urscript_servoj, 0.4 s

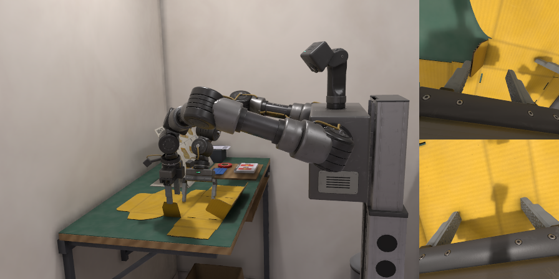R joints 102 12 -115 89 -44 16 84, 556 -8 18, 1 39 -92, 100 -2 0, 109. L joints 113 15 -121 83 -60 26 -21, 602 136 83, 3 -13 -99, -3 -99 13, 64. Torso joints 656. Base. Camera 98 1395 553, 27 -94 -20, -96 -27 -4
servoj([1.7830, 0.2145, -2.0112, 1.5619, -0.7743, 0.2747, 1.4664]) # right
rq_move(3) # right
servoj([1.9715, 0.2584, -2.1146, 1.4401, -1.0410, 0.4599, -0.3705]) # left
rq_move(107) # left
set_torso([0.656])
set_base([0.000, 0.000, 0.0000])

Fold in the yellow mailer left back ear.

servoj([1.7662, 0.2066, -2.0194, 1.5601, -0.7671, 0.2582, 1.4605]) # right
rq_move(0) # right
servoj([1.8980, 0.1526, -2.0858, 1.3787, -1.0142, 0.4261, -0.3149]) # left
rq_move(172) # left
set_torso([0.655])
set_base([0.000, 0.000, -0.0017])
